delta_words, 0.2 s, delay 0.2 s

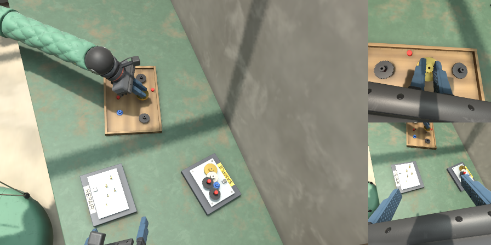R -24 821 122, 14 67 73, 90 -39 18, 110. L 11 1075 637, 67 74 -4, -6 0 -100, 14. Camera 1143, 13 89 43, 99 -15 0

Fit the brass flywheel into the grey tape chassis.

R left 1 tipaway 0 L left 30 up 55 near 64 cw 7 close 14
